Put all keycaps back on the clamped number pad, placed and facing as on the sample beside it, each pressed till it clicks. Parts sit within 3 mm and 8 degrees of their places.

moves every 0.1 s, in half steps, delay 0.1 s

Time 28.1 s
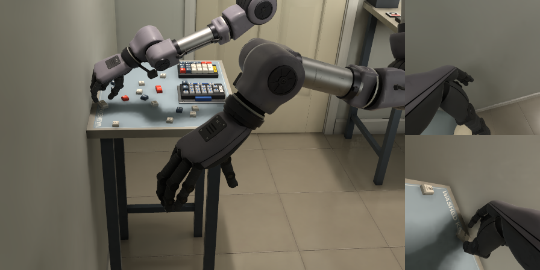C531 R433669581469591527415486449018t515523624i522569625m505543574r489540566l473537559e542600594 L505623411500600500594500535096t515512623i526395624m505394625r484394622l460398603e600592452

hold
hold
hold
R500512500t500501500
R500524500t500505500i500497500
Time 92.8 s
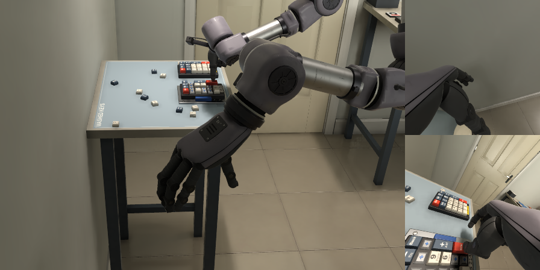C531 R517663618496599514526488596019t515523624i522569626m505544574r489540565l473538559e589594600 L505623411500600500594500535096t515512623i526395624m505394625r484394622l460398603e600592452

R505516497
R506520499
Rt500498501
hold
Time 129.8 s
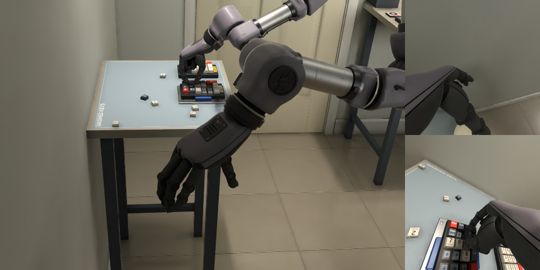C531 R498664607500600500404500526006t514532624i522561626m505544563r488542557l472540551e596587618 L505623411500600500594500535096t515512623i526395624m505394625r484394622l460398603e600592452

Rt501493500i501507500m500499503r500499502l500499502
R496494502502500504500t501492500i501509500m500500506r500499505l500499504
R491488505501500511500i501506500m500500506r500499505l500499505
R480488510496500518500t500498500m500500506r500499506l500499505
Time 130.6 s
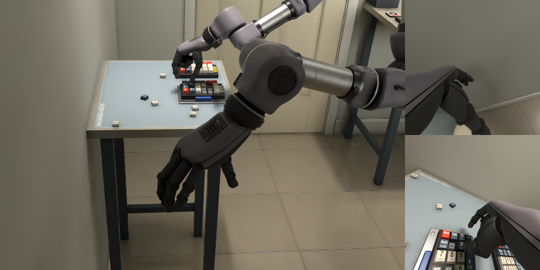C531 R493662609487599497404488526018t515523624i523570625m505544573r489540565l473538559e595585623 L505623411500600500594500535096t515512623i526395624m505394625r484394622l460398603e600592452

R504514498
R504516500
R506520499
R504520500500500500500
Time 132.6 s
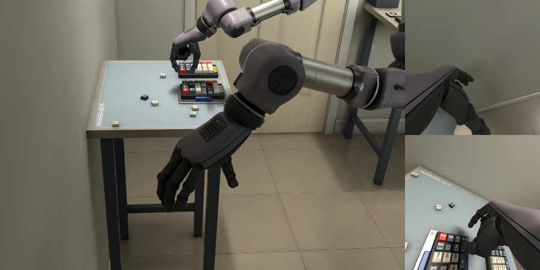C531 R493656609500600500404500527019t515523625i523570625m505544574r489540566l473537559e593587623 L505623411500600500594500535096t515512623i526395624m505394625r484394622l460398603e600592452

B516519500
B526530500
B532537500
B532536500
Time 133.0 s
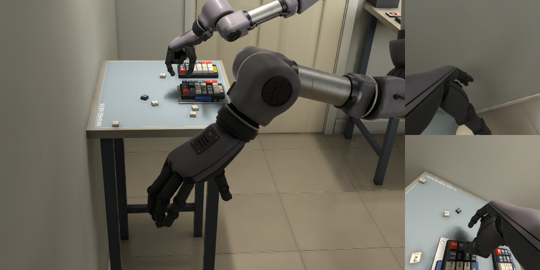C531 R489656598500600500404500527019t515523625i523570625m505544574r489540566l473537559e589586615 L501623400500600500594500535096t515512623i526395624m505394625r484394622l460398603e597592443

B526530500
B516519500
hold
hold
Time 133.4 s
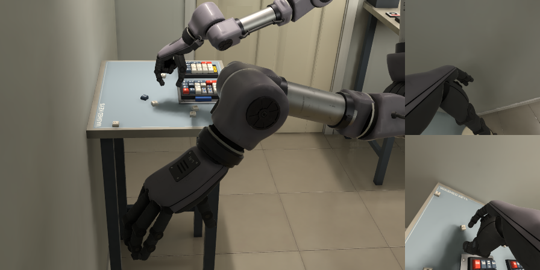C531 R483656583500600500404500527019t515523625i523570625m505544574r489540566l473537559e583587598 L495623385500600500594500535096t515512623i526395624m505394625r484394622l460398603e591592427

hold
hold
hold
hold
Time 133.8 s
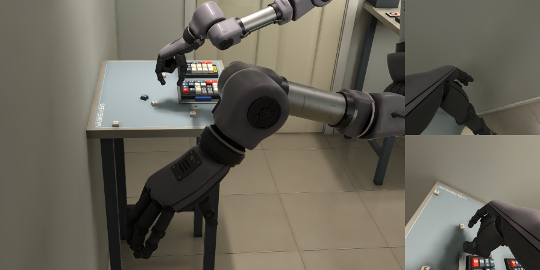C531 R484656584500600500404500527019t515523624i523570625m505544574r489540566l473537559e583587599 L496623386500600500594500535096t515512623i526395624m505394625r484394622l460398603e591592427

R488526502500490500500
R472550503500478500500
R455552505500466500500
R446540508500458500500
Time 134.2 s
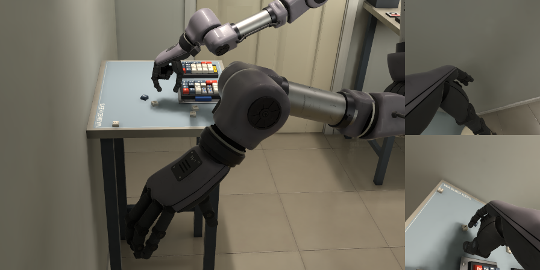C531 R480663585501600500401501516019t515523624i523570625m505544574r489540566l473537559e580588600 L496623386500600500594500535096t515512623i526395624m505394625r484394622l460398603e591592427

R454530508498466501500
R471522504498478501500
R489514501500490500500
R496504500
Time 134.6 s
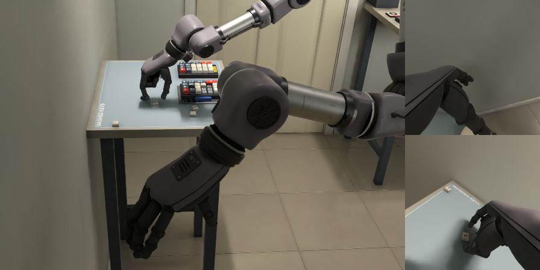C531 R471669586500600500400500493019t515523624i523570625m505544574r489540566l473537559e569590604 L496623387500600500594500535096t515512623i526395624m505394625r484394622l460398603e591592427

hold
hold
hold
R502514499500498500500t500504500i500497500
R502524499t500505500i500495500
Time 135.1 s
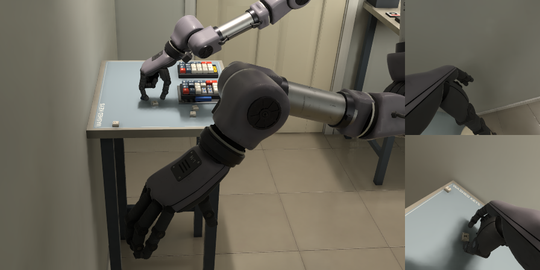C531 R471669586500600500400500493018t515523624i522570625m505544574r489540566l473537559e569590604 L496623387500600500594500535096t515512623i526395624m505394625r484394622l460398603e591592427

R500520500t500505500
R500508500t500505500i500495500
Rt500505500i500495500
R500502500t500504500i500495500
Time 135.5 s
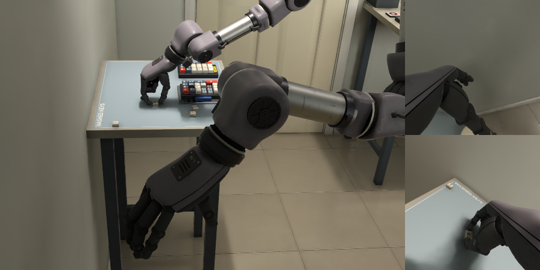C531 R471672586500600500400500492009t515530625i522563626m505544574r489540566l473537559e568591602 L496623387500600500594500535096t515512623i526395624m505394625r484394622l460398603e591592427

Rt500505500i500495500
R500500500t500501500i500499500
Rt501505498i500495498
Rt501509497i499491497m500500497r500500497l500500498
Rt501511496i499489496
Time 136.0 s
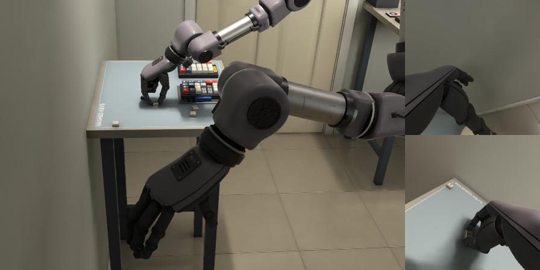C531 R471673586500600500400500492004t515533624i522560625m505544574r489540566l473537559e568591602 L496623386500600500594500535096t515512623i526395624m505394625r484394622l460398603e591592427

Rm500500497r500500497l500500497
R500494500t502511497m500500497r500500497
R503484501500502500500i499490496m500500497l500500498
R513470504500516500500m500500497r500500497l500500498
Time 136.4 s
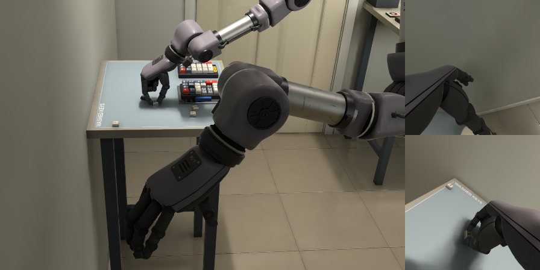C531 R471672586500600500400500493002t514534624i521559625m505544569r489540561l473537556e568591602 L496623386500600500594500535096t515512623i526395624m505394625r484394622l460398603e591592427

R527460509500534500500
R547454512500558500500m500500497r500501497l500501498
R562454515500578500500
R568470519500588500500m500500497r500501498l500501498
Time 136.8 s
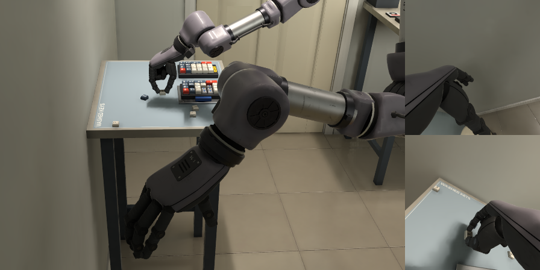C531 R479663588500600500403500525002t514534624i521559625m505544566r488541558l473538554e575588602 L496623387500600500594500535096t515512623i526395624m505394625r484394622l460398603e591592427

R569490520502590499500
R569500520502588499500
R569502520502588499500t503511497m500501499r500501499l500501499
R568502519502588499500
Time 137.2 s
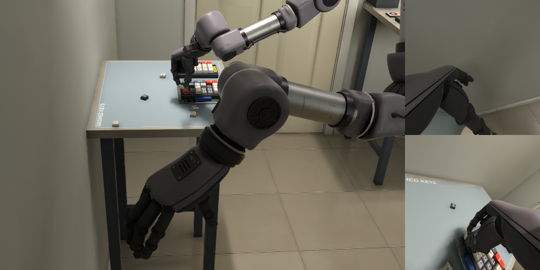C531 R494660593500600500440500580002t514534624i521559625m505544564r488542557l473539552e585588591 L496623386500600500594500535096t515512623i526395624m505394625r484394622l460398603e591592427

R568502519502588499500
R566506520501586497500
R563512517499580498500
R545516513499560498500
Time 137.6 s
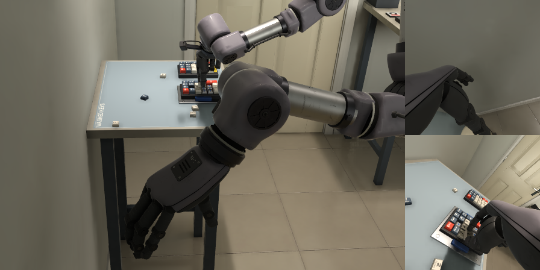C531 R508661597499600500500500600003t515534624i521559625m505545563r488543556l472539551e586589585 L496623386500600500594500535096t515512623i526395624m505394625r484394622l460398603e591592427

R529518508501538497500
R515512503501520497500
hold
hold
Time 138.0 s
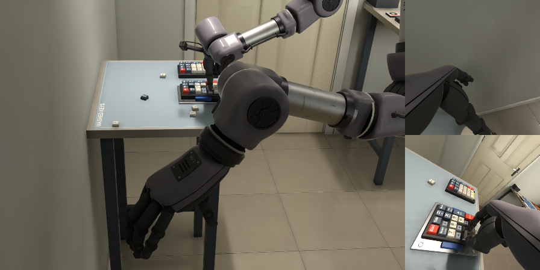C531 R514663598500600500525500597003t515534624i522559625m505545563r488543556l472539551e584590585 L496623386500600500594500535096t515512623i526395624m505394625r484394622l460398603e591592427

hold
hold
R498504501500502500500t501505499i499495499
R496508502t499500500i500499500
R497506499t500499500i500501500
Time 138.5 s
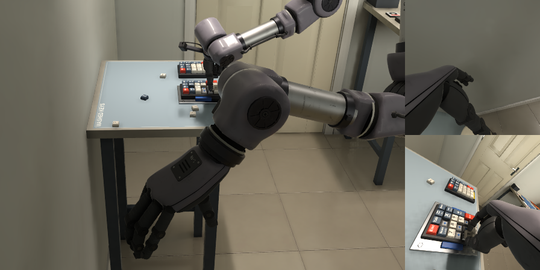C531 R514664598500600500526500597004t514534624i522560626m505545563r488543556l472539551e584590586 L496623386500600500594500535096t515512623i526395624m505394625r484394622l460398603e591592427

R499504498
R500504500t501500500i500501500
Rt500499500
Rt500495500i500505500m500500501
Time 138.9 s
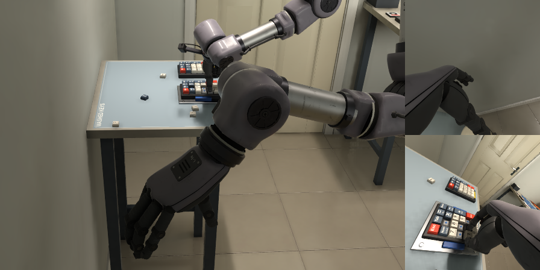C531 R513665598500600500526500597006t514532624i522561626m505545563r488543556l472539551e583591585 L496623386500600500594500535096t515512623i526395624m505394625r484394622l460398603e591592427

R500498500t501492500i501508500m500499505r500498505l500499504
R502490504504500500500t501493500m500500506r500499505l501498505
R505484509511500499500m500500506r500500506l500498505
R512486519517500502500m500500506r500499505l500499504
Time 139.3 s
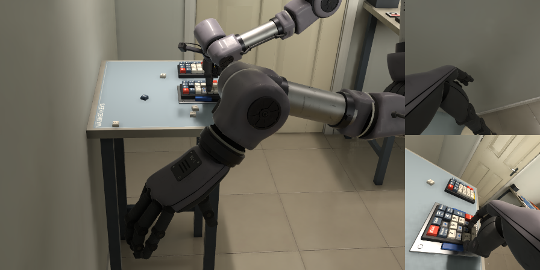C531 R514663599500600503526497597017t515524624i522569626m505544568r488541560l473538556e583591585 L496623387500600500594500535096t515512623i526395624m505394625r484394622l460398603e591592427

R517492527520500508500t500499500m500499505r500499505l500500503
R511502521513500507500r500499503
R504510507
R499514498
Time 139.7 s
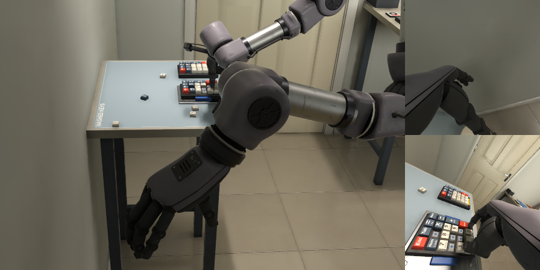C531 R516663604497599513526488596018t515523624i522569626m505543574r489540566l473537559e586589585 L496623387500600500594500535096t515512623i526395624m505394625r484394622l460398603e591592427

R501514497
R504516498502500499500
R504520498
Rt500498501
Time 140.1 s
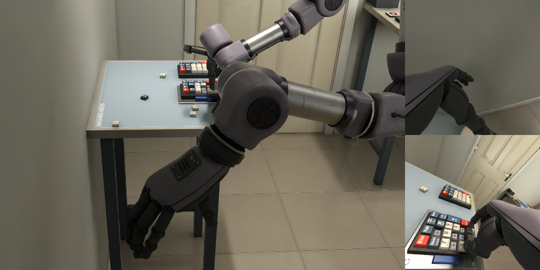C531 R516664603496599513526488596016t515525624i522569626m505543574r489540566l473537559e586590584 L496623387500600500594500535096t515512623i526395624m505394625r484394622l460398603e591592427

R505518502t501496501
Rt501495502
Rt501495502
R505514502t501495502
R504502503t501494502
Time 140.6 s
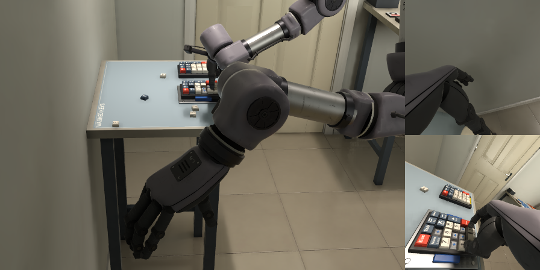C531 R516664603496599513526489596016t515526623i522569626m505543574r489540566l473537559e586590584 L496623387500600500594500535096t515512623i526395624m505394625r484394622l460398603e591592427

R499490507499498498500t500494502
R482482518488486495500t499494501
R465480532477472490500t499500500
R442486548482452491500t500503499
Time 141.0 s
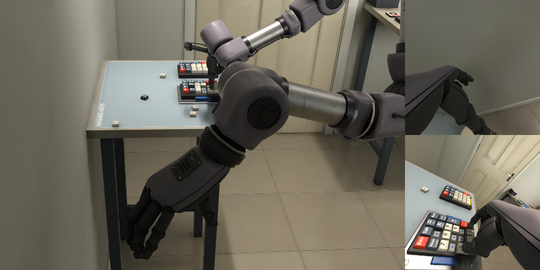C531 R515662605497600509522492597021t515520626i522569626m505543574r489540566l473537559e586589589 L496623386500600500594500535096t515512623i526395624m505394625r484394622l460398603e591592427

R427494558494434497500
R420498564499424498500t500502499
R419500565500424500500
R417506566499424503500
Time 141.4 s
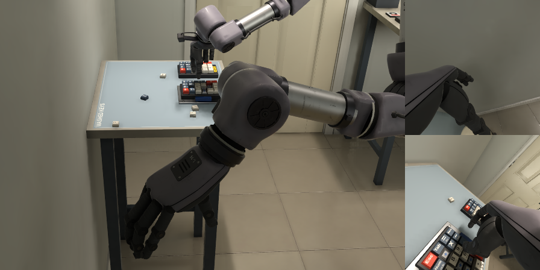C531 R500660616501600500477500597018t515523625i522569626m505543574r489540566l473537559e580582610 L496623386500600500594500535096t515512623i526395624m505394625r484394622l460398603e591592427

R417516566499424503500
R422526563500428500500
R425534559500432500500
R445530542499450503500
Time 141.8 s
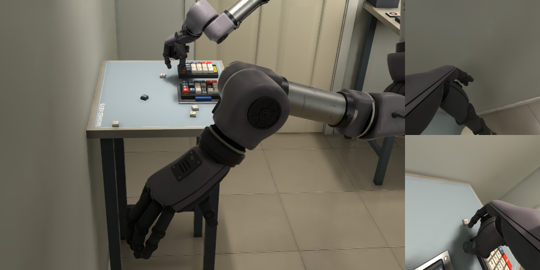C531 R482664630501600500428500570018t515523624i522569626m505543574r489540566l473537559e568573628 L496623387500600500594500535096t515512623i526395624m505394625r484394622l460398603e591592427

R466524529499466503500
R485514515501484502500
hold
hold
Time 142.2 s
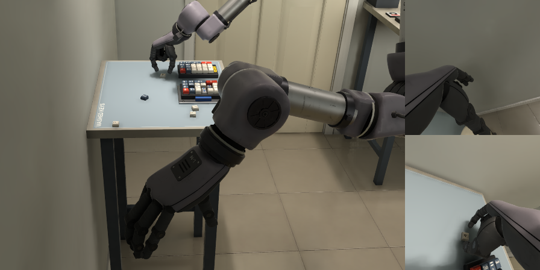C531 R474669637500600500412500548018t515523624i522569626m505543574r489540566l473537559e561573630 L496623387500600500594500535096t515512623i526395624m505394625r484394622l460398603e591592427

R502502499500500500500
hold
hold
hold
R500512500t500503500i500496500
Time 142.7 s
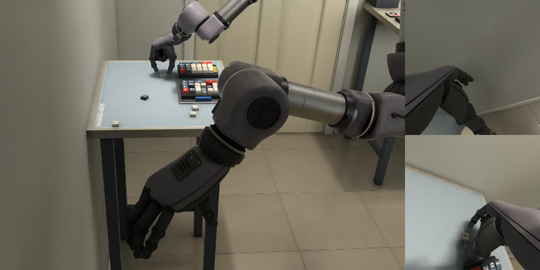C531 R474669637500600500412500548018t515523624i522569626m505543574r489540566l473537559e561573630 L496623386500600500594500535096t515512623i526395624m505394625r484394622l460398603e591592427

R499524498t500504500i500495500
R501520497t500504500i500495500
R500508500t500504500i500495500
Rt500504500i500495500
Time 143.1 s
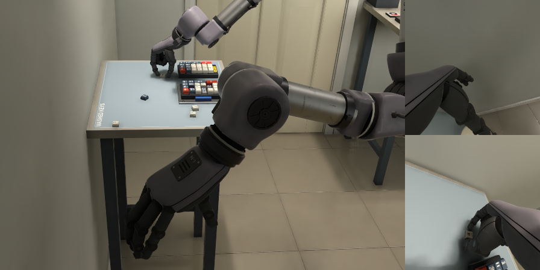C531 R474672637500600500412500548012t515527624i522564626m505543574r489540566l473537559e561576627 L496623386500600500594500535096t515512623i526395624m505394625r484394622l460398603e591592427

Rt500504500i500495500
Rt500504500i500494500
Rt500504500i500494500
Rt500502499i500496498
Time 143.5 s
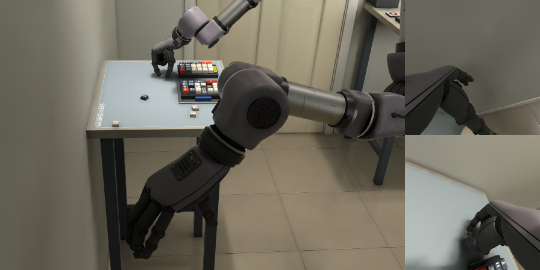C531 R474673637500600500412500548006t515531625i521559626m505543574r489540566l473537559e561576627 L496623386500600500594500535096t515512623i526395624m505394625r484394622l460398603e591592427

Rt501507498i500493497m500500498r500500498l500500499
Rt501512496i499490495m500500497r500500497l500500497
Rm500500497r500500497
R500494500t502512497i499490496m500500497r500500497l500500498
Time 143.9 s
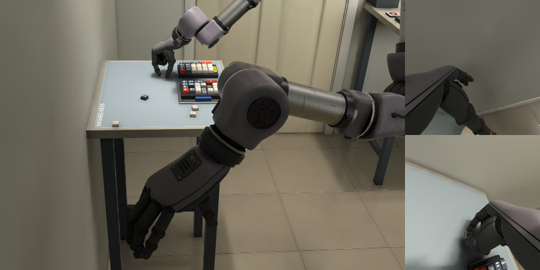C531 R474673637500600500412500548003t514532624i521557625m505543572r489540563l473537557e561576627 L496623386500600500594500535096t515512623i526395624m505394625r484394622l460398603e591592427

R503486496499502498500m500500497r500500497l500500498
R513472486499514498500m500500497r500500497l500500498
R526460471500528500500m500500497r500501497l500500498
R546452449500548500500
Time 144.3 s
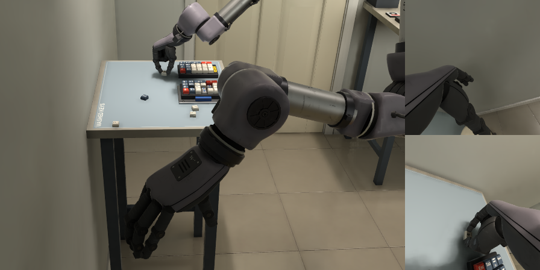C531 R476668635500600500416500554003t514532624i521557625m505544568r489540560l473537555e562574629 L496623387500600500594500535096t515512623i526395624m505394625r484394622l460398603e591592427

R562454432500566500500t503510497m500500497r500501498l500501498
R568472422500574500500
R570492421500574500500m500500497r500501498l500501498
R568500422500574500500
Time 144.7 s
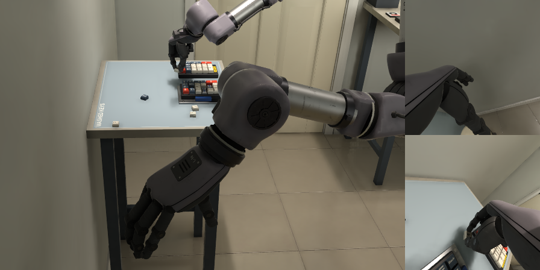C531 R489660621499600500451500587003t515532624i521557625m505544565r488541557l473538552e573577622 L496623387500600500594500535096t515512623i526395624m505394625r484394622l460398603e591592427

R568502422499576498500
R567502420499574498500m500501499r500501499l500501499
R560502428499566498500
R547506444499552498500
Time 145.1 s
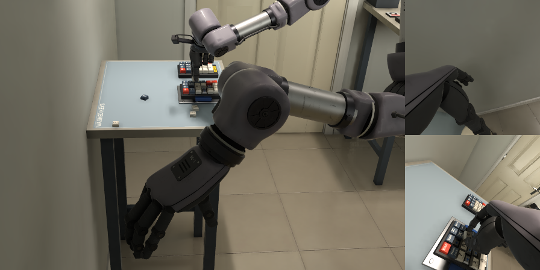C531 R503660604499600500503500600003t515532624i521557625m505544563r488543556l472539551e580589597 L496623386500600500594500535096t515512623i526395624m505394625r484394622l460398603e591592427

R529512465501534497500
R514516484501518497500
R504518495
hold
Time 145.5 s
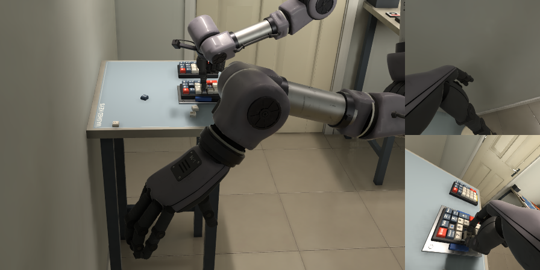C531 R509663598500600500525500597004t515532624i521557625m505545562r488543555l472540551e580592586 L496623386500600500594500535096t515512623i526395624m505394625r484394622l460398603e591592427

R500504500
hold
hold
hold
R501502502t502508498i500492498
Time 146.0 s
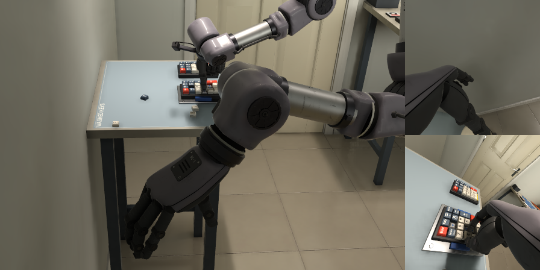C531 R509664598500600500525500597004t515532624i521557625m505545562r488543555l472540551e580592585 L496623386500600500594500535096t515512623i526395624m505394625r484394622l460398603e591592427

R499506503499498503500t501503499i500497499
R499506503t500499500i500500499
R501504502500500500500i500500499
Rt500499500i500501500
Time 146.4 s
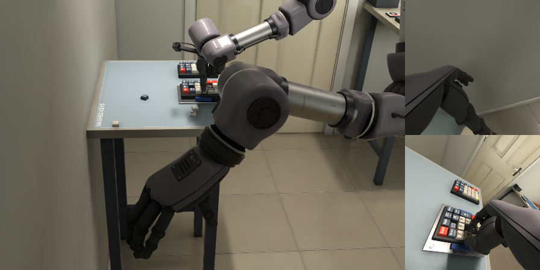C531 R509664598499600500524501597005t515531624i521558625m505545562r488543555l472540551e580592586 L496623387500600500594500535096t515512623i526395624m505394625r484394622l460398603e591592427

hold
Rt500497500i500503500
Rt500494500i501507500m500499503r500499503l500499502
R502492504504500500500t500493500i501509500m500499506r500497506l500499504
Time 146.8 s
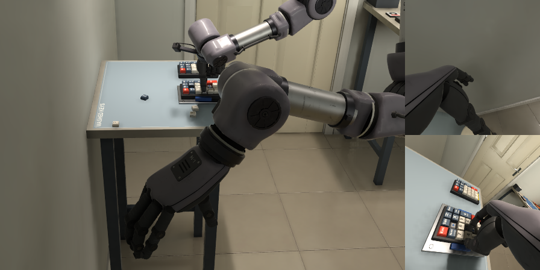C531 R509665598500600500525500597008t515529624i522560625m505545562r488543555l472540551e580592586 L496623386500600500594500535096t515512623i526395624m505394625r484394622l460398603e591592427

R504484507511500499500t501496500m500500507r500497507l500499504
R509484518517500502500t500498500m500500506r500499506l500499505
R511492526520498508500m500500506r500500504l500499505
R510502520514498506500i500501500r500500503
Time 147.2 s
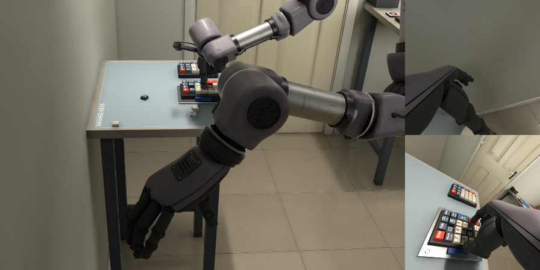C531 R510662601499600507525493597018t515523624i522569625m505544570r489540563l473538556e581592585 L496623386500600500594500535096t515512623i526395624m505394625r484394622l460398603e591592427

R505510509506500503500
R500514500
R501514497
R505516497
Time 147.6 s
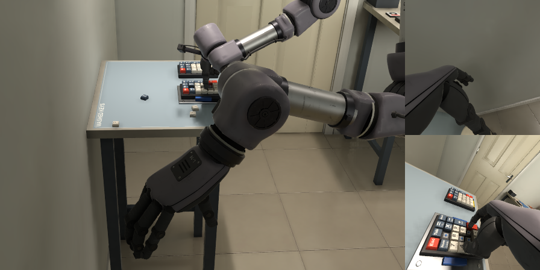C531 R511663603496599514524488596018t514523624i523570625m505544574r489540566l473538559e582591585 L496623386500600500594500535096t515512623i526395624m505394625r484394622l460398603e591592427

R505518497t501499501
R506518499
Rt501497501
Rt501496501
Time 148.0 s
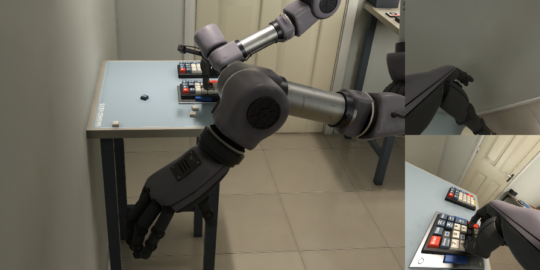C531 R511664603495599513524489596016t515526623i523570625m505544574r489540566l473538559e583591584 L496623387500600500594500535096t515512623i526395624m505394625r484394622l460398603e591592427

Rt500495502
R504514503
R502502504t500494502
R497490504500498496500
R476482501487488493500t500495501
